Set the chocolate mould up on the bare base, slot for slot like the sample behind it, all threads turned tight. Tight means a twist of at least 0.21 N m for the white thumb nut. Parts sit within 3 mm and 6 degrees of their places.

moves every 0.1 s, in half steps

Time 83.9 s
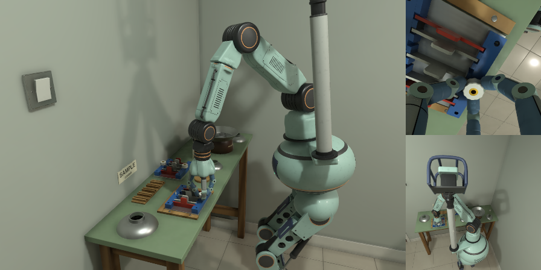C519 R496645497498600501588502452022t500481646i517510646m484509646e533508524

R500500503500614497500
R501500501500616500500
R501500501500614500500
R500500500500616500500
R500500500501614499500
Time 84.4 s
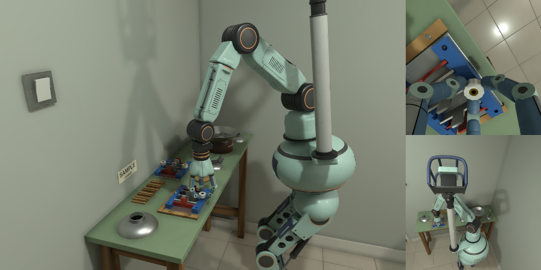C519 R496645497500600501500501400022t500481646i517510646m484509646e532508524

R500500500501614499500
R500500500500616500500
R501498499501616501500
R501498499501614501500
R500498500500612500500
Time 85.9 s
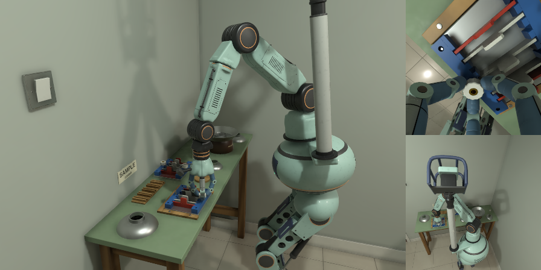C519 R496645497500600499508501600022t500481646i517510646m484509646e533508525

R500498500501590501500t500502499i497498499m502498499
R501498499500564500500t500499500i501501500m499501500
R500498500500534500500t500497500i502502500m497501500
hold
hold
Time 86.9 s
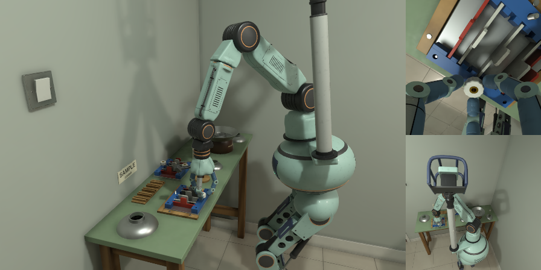C519 R496644497499600499511501599031t500477646i520511646m480512646e533507525

R500498500500386500500
R500498500500386500500
R500500500499386499500
R500500500499386499500
R500500500499386501500
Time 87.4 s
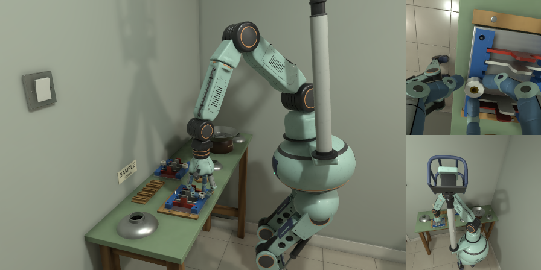C519 R496644497500600499418501557031t500477646i520511646m479512646e533507525

R500500500499386501500
R500500500499386499500
R500500500499388499500
R500500500500386500500
R500500500500386500500
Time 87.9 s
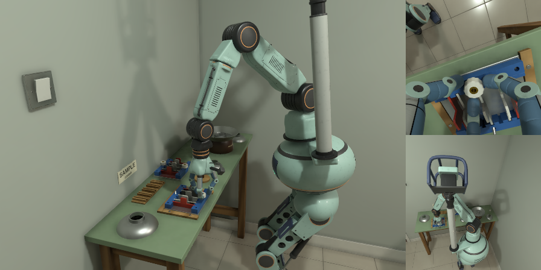C519 R496644497501600500411501455031t500477646i520511646m479512646e533508525

R500500500500386500500
R500502500500388500500
R500500500499386499500
R500500500499384499500
R500500500500388500500
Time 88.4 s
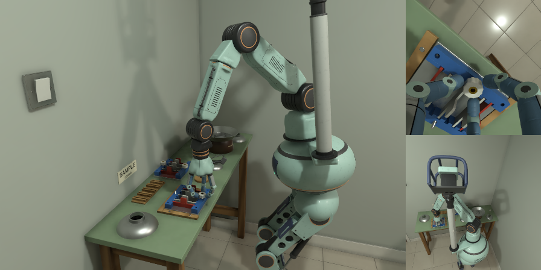C519 R496644497501600501496501400031t500477646i520511646m479512646e533508525

R500500500499386501500
R500500500500386500500
R500500500500386500500
R500500500499386499500
R500500500499384499500
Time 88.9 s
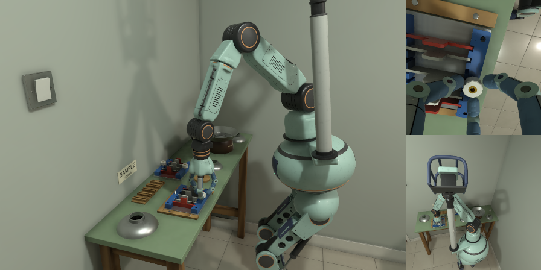C519 R496644497500600501586500448031t500477646i520511646m479512646e533508524

R500500500499386501500
R500502500499386501500
R500502500500390500500t500505500i496498500m504498500
R500504500500410500500
R500504500500438500500i496498500m504498500
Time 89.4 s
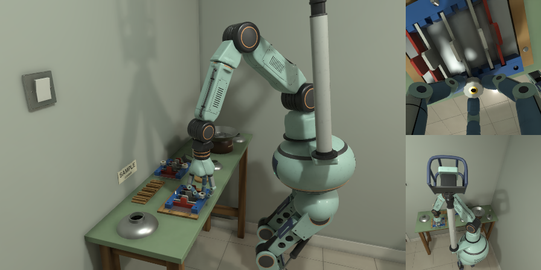C519 R496644497499600501592501539025t500479647i518511647m482511646e533508524

R500502500500468500500t500499500i501500500m504497500
R500500500500490500500i501500500m502499500
Rt500505498i494496498m505497498
Rt500510496i489493495m509495495
R500500500500510500500t500507498i493496497m506497497
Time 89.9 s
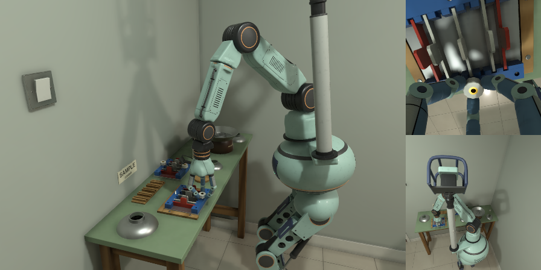C519 R496644497499600501589501546023t500480646i517510647m484509646e533508524

R500500500500552500500i492495496m507496496
R500500500500594500500t500507497i491495496m508495496
R500500500500612500500t500508497i490495496m509494496
R501500501500614500500t500509496i488494495m510494495
R501500501501614501500t500510496i487494494m511493494
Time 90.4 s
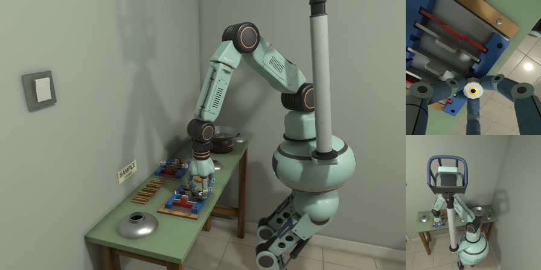C519 R496644497499600501591501459022t500480646i517510646m484509646e533508524

R501500501501618501500t500511495i486493493m513492493
R500500500500616500500
R500500500500614500500
R500500500500614500500
R501500499501614499500
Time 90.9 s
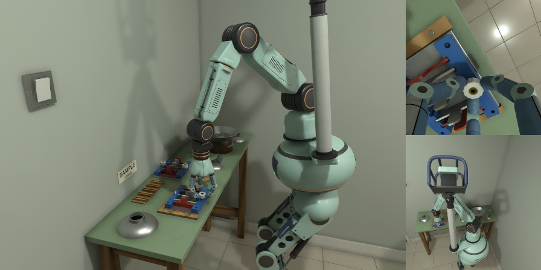C519 R496644497500600501508501400022t500481646i516510646m484509646e533508524

R501500499501614499500
R503500500500618500500
R501500501501616501500
R500500500503616500500
R500500500500616500500
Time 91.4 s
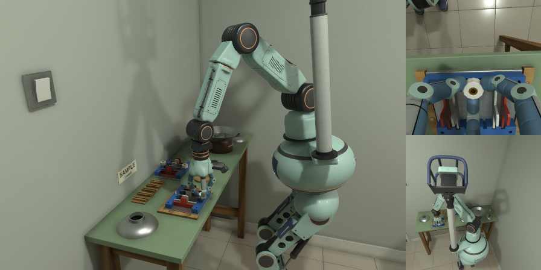C519 R496645497501600501416501446022t500481646i516510646m484509646e532508524

R500500500500616500500
R500500500500616500500
R500500500500616500500
R500500500500614500500
R500500500503616500500
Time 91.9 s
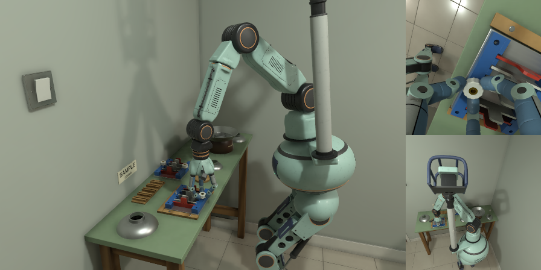C519 R496645497501600499413501549022t500481646i516510646m484509646e532508525

R501500499503614500500
R501500499500616500500
R500500500500614500500
R500500500501616501500
R499500499501614501500
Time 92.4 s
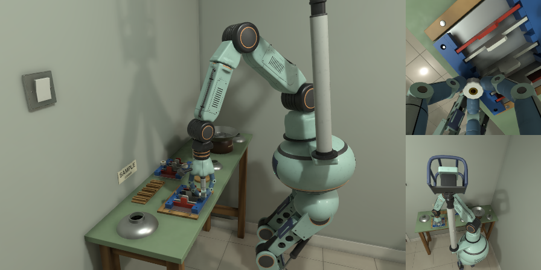C519 R496645497499600499502501600022t500481646i516510646m484509646e533508525

R500500500500610500500t500508497i490495496m509495496
R500500500500590500500t500502499i497498499m503498499
R500500500500564500500t500499500i501500500m499501500
R500500500500534500500t500497500i503502500m497502500
Rt500497500
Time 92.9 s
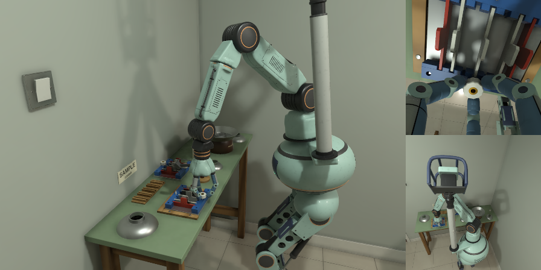C519 R496645497499600499559501581027t500478647i518511647m482511646e533508525

hold
Ri501501500m498501500
R500500500500490500500i501500500
R500498500500448500500i501500500
R500496500500406500500t500499500
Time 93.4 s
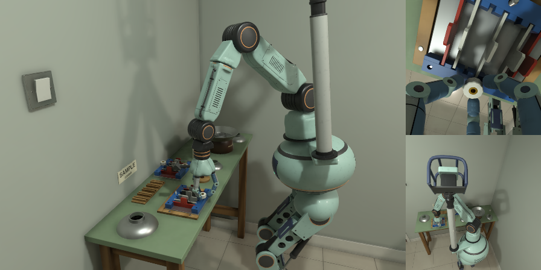C519 R496644497499600499536501593030t500477647i520512647m480512646e533508525

R499496499500388500500
R500498500500386500500
R500500500500384500500
R499500501499384501500
R499500501497386500500
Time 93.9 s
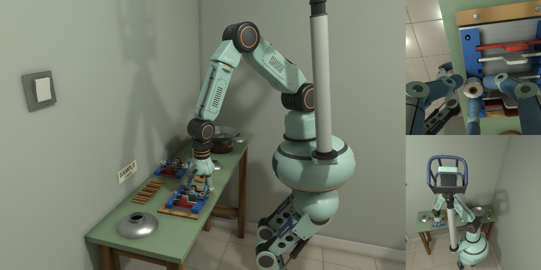C519 R496644497500600499435501576031t500476647i520512647m480512646e533508525

R500500500499386499500
R500500500500384500500
R500500500500386500500
R500500500500384500500
R500500500499384499500
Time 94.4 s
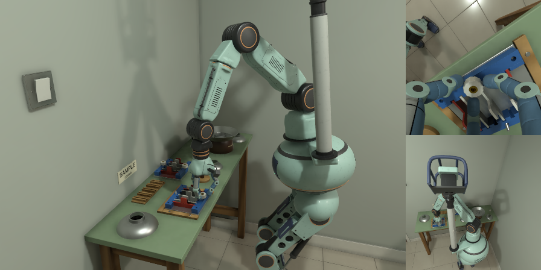C519 R496644497501600500402501478031t500476647i520512647m480512646e533508525

R501500499499386499500
R500500500500386500500
R500500500500386500500
R500500500499384499500
R500500500499386499500
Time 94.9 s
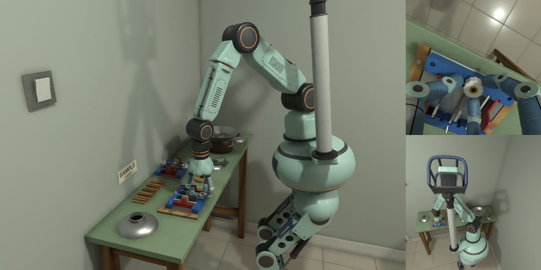C519 R496644497501600501473501404031t500476647i520512647m480512646e533508525

R500500500499386501500
R500500500499384501500
R500500500500386500500
R500500500500384500500
R500500500500384500500
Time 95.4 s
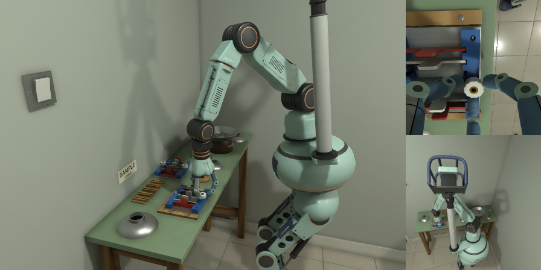C519 R496644497500600501572501431031t500476647i520512647m480512646e533508524

R500500500500386500500
R500500500499386499500
R500502500499384499500
R500504500499392501500t500505500i496497500m504497500
R500504500499412501500
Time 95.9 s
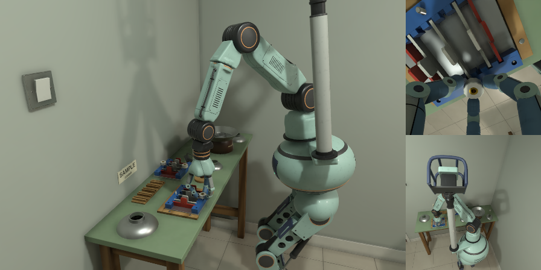C519 R496644497499600500596501526028t500478647i519511647m481511647e533508524

R500502500500436500500t500505500i495497500
R500502500500466500500t500505500i499500500m501500500
Rt500503499i495497498m505498498
Rt500507497i490493495m511495495
Rt500510495i486490492m516493492
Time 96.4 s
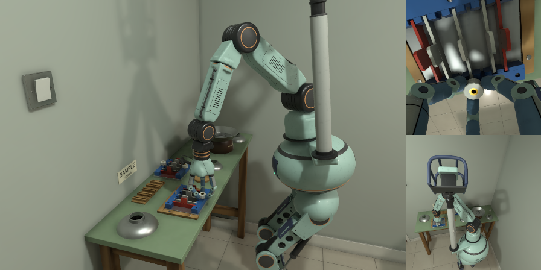C519 R496645497499600500589501546023t500481647i517510647m483509646e533508524

R500500500500512500500t500510495m515493493
R500500500500552500500
R500500500500594500500i487492493
R500500500500612500500m513493493
R500500500500616500500
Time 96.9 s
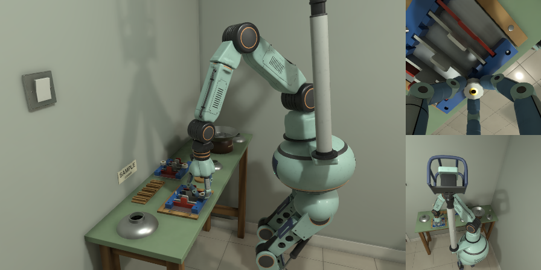C519 R496645497499600500598501479022t500481646i517509647m484510646e533508524

R500500500501616501500
R500500500503614500500
R500500500501614499500
R500500500500616500500
R500500500500616500500i485494493m512492494
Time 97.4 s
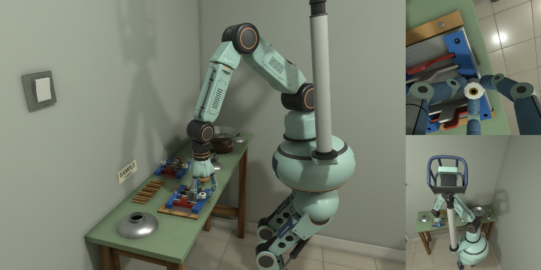C519 R496645497500600501528501404022t500481646i517509647m484510646e533509524

R500500500500616500500
R500500500501616501500
R500500500501616501500
R500500500500616500500
R500500500500616500500
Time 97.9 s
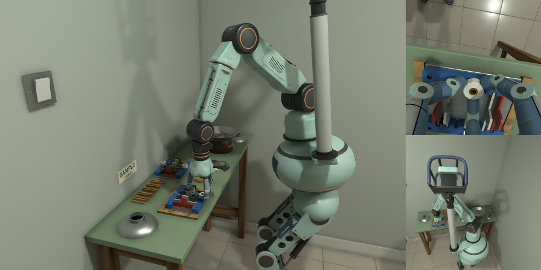C519 R496645497501600500429501430022t500481646i517509647m483509646e532509524

R500500500500616500500
R500500500500616500500
R500500500501616499500
R500500500501614499500
R500500500501614501500
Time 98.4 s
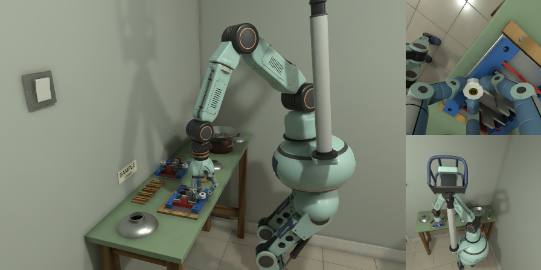C519 R496645497501600499405501530022t500481646i517509646m483509646e532509525

R500500500501616501500
R500500500500616500500
R500500500500616500500
R500500500500616500500
R500500500500616500500
